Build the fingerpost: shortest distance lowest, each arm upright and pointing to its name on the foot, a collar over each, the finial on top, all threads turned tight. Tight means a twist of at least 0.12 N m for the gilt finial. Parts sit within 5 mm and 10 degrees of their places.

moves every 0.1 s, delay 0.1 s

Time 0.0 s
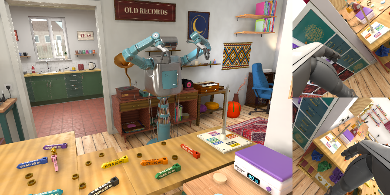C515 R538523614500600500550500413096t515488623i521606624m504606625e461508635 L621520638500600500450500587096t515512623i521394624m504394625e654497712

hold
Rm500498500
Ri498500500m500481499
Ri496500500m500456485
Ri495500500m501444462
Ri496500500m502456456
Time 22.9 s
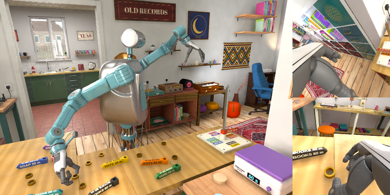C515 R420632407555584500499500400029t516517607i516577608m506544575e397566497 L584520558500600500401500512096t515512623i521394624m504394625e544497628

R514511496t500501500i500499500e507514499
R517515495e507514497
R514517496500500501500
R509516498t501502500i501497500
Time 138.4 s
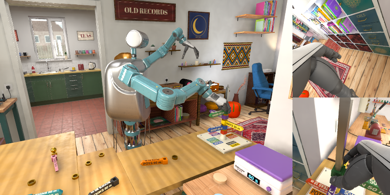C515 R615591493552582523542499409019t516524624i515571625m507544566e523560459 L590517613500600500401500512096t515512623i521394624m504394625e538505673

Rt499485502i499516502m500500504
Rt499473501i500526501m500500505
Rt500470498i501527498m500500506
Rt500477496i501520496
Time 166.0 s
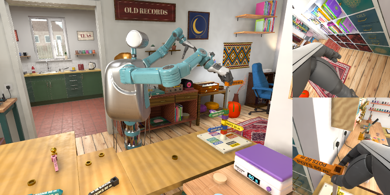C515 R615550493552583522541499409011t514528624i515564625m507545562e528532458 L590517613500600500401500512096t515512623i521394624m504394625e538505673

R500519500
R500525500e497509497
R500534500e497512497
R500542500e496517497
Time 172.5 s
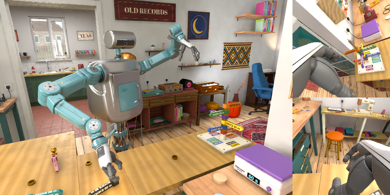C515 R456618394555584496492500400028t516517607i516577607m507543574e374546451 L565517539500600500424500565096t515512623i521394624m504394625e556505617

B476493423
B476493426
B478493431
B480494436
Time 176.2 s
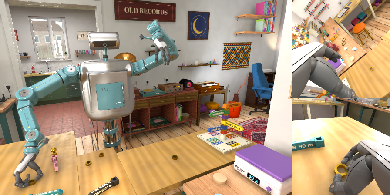C515 R367640412547584472450500414015t517525606i517566607m507543572e322560496 L520517499500600500460500591096t515512623i521394624m504394625e546505574

R502467498t499500499m500500497
R504453497500501500500m500500497e489474501
R511445493500504500500i500497499m500500497e493474498
R517443489500506500500t500501500m500500497
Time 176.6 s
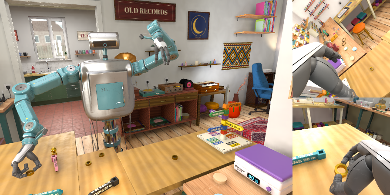C515 R369622410546584471447500415015t517525606i518566607m507544568e318551496 L520516499500600500460500591096t515512623i521394624m504394625e546505574

R523444486501507500500i500497499m500500497
R525445484501508500500
R526446484500508500500m500501498
R526445485500508500500t500502499
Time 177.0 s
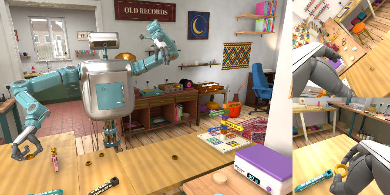C515 R379598404543584466438500422015t517525606i517566608m507544565e322547490 L520517499500600500460500591096t515512623i521394624m504394625e546505574

R524444485500508500500t500501499e522486479
R523444485500508501500e525484479
R522444485500507501500e528483479
R522444486500507500500e530481480
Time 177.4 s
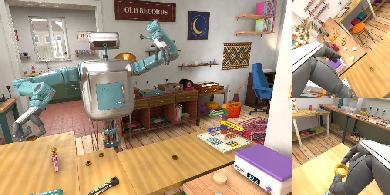C515 R390574398538584462429500429016t517525606i517566608m507545565e333540482 L520517499500600500460500591096t515512623i521394624m504394625e546505574

R521443487500506500500e531478482
R521444487500505500500
R520448488500505500500m500500501
R518455490499504500500
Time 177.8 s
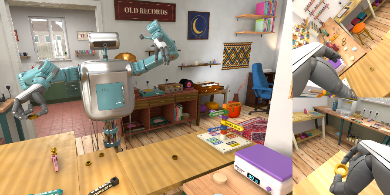C515 R399551393535584459424501435016t517525606i517566608m507545565e348531476 L520517499500600500460500591096t515512623i521394624m504394625e546505573

R513467493499503500500
R507480495
R503491497
hold
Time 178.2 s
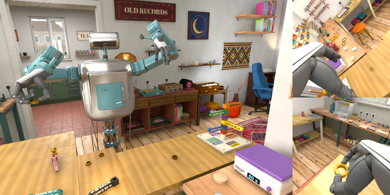C515 R403541391534584458422500437016t517525606i517566608m507545565e356526474 L520517499500600500460500591096t515512623i521394624m504394625e546505573

hold
hold
B500501502
B501502509
B503505518
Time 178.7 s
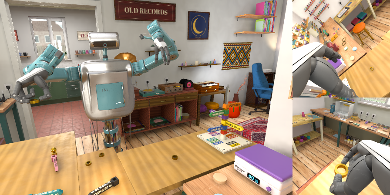C515 R405541391535584458423500437016t517525606i517566608m507545565e357526473 L521517500500600500459500591096t515512623i521394624m504394625e546505575

B504508527
B504511536
B505513544
B506515551
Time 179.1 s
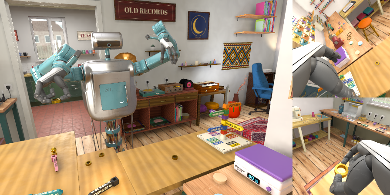C515 R431541390539584462430500429016t517525606i517566608m507545565e374526467 L534517511500600500449500586096t515512623i521394624m504394625e551505588

B507516558
B507518565
B508520570
B508522573
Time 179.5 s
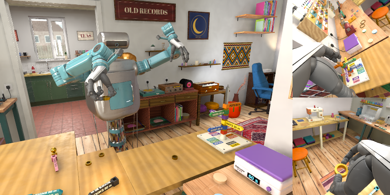C515 R477541396546584470445500416016t517525606i517566608m507545565e406526461 L555517535500600500433500574096t515512623i521394624m504394625e556505615

B508523576
B509523579
B509523580
B509523579
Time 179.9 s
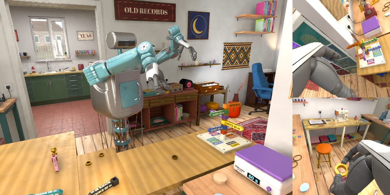C515 R531541417551584482467500406016t517525606i517566608m507545565e447526462 L573517570500600500417500556096t515512623i521394624m504394625e556505648

B508522577
B508522575
B508521572
B508519567
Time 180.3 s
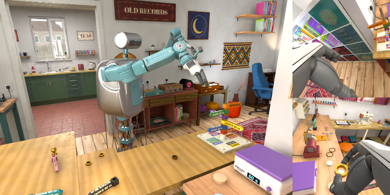C515 R577541448554584495490500401016t517525606i517566608m507545565e484526473 L582517607500600500407500536096t515512623i521394624m504394625e547505678

B507517561
B506516555
B505514548
B505512540
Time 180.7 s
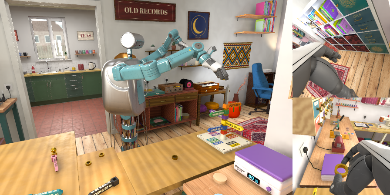C515 R605541478554584504507500400016t517525606i517566608m507545565e510526486 L583517636500600500402500519096t515512623i521394624m504394625e536505699

B504509532
B503506523
B502504514
hold
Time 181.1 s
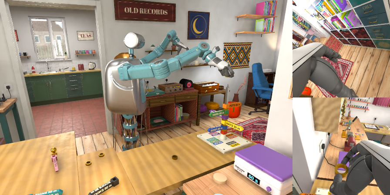C515 R616541492554584508515500401016t517525606i517566608m507545565e521526493 L582517648500600500401500511096t515512623i521394624m504394625e531505708

hold
hold
hold
hold
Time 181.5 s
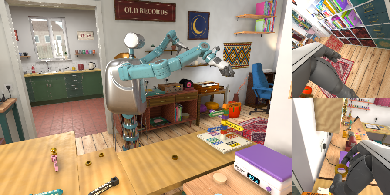C515 R616541492554584508515500401016t517525606i517566608m507545565e521526493 L582517648500600500401500511096t515512623i521394624m504394625e531505708

R500501501
R501506503
R502512504
R502518504
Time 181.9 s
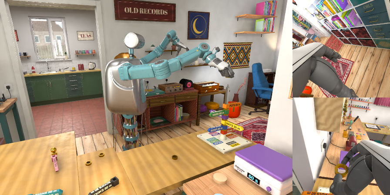C515 R617543493554584508515500401016t517525606i517566608m507545565e521527493 L582517648500600500401500511096t515512623i521394624m504394625e531505708

R501522503
R500522501
R500520500
R500518500
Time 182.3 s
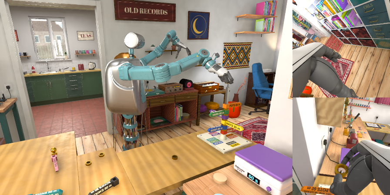C515 R617552494554584508515500401016t517525606i517566608m507545565e520532492 L582517648500600500401500511096t515512623i521394624m504394625e531505708

R500518501
R500519500
R500523500
R501534501t500501500i501496499m500500499e498511498
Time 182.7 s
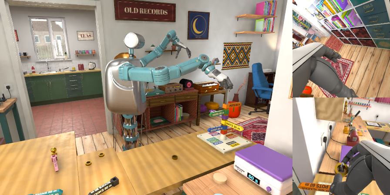C515 R617561494554584508515500401016t517525606i517566608m507545565e520536491 L582517648500600500401500511096t515512623i521394624m504394625e531505708

R500541501t500502499i501495498
R500539501t500501500i501496499m500500498
R500533501
R500523501i500499500m500500501
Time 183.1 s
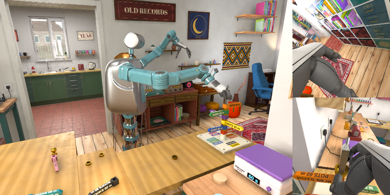C515 R617577494554584508515500401015t517525606i518566608m507545564e518543491 L582517648500600500401500511096t515512623i521394624m504394625e531505708

R500514501t500499500i500501500m500500501
R500507501t500498500
R500501500t500497500i500502499
R500497500t500497500i500502499
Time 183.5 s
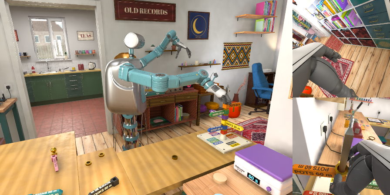C515 R617581494554584508515500401018t517524606i518568608m507545565e518544491 L582517648500600500401500511096t515512623i521394624m504394625e531505708

R500493500t499495500i499507499m500500502
R500490500t499494501i499509500m500499505
R500488500i499507500m500499507
R500492500i499503500
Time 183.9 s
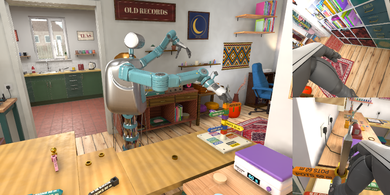C515 R617577494554584508515500401028t516518607i517577607m507544569e518543491 L582517648500600500401500511096t515512623i521394624m504394625e531505708

Rt500499500m500500504
Rm499500503
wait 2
Rt500498504i499503506
Rt502491512i498512514
Rt501482516i499522516
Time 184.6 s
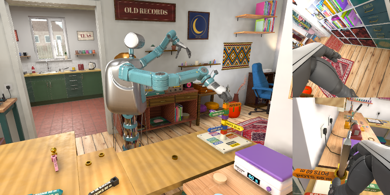C515 R617576494554584508515500401031t516516609i515579611m506543574e518543491 L582517648500600500401500511096t515512623i521394624m504394625e531505708

Rt497477513i501524510
Rt499481506
Rt500489500
Rt500495499i500501500
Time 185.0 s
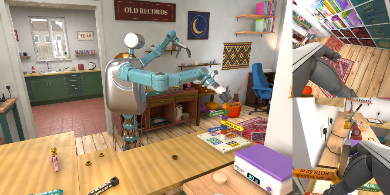C515 R617576494554584508515500401068t516491624i515606624m506543574e518543491 L582517648500600500401500511096t515512623i521394624m504394625e531505708

Rt499497499
hold
R499499500t500507501i500498501
R493495499t500513501i500492501
